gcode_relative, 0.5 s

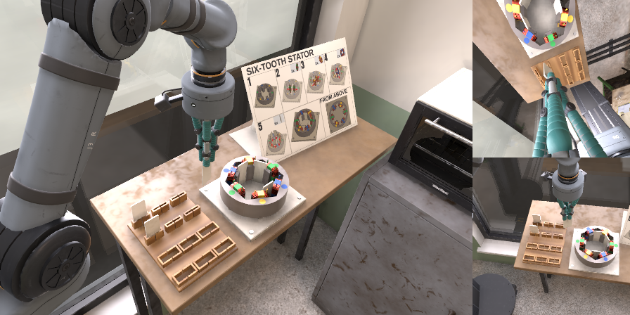R 601 -5 195, -2 1 -100, 4 -100 -1, 7. Base. Camera 125 -336 727, 65 35 -67, 52 -85 6

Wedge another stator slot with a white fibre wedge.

G91 G1 X41.7 Y-20.8 Z-0.2 A0.2 B0.0 C20.6 S0.5
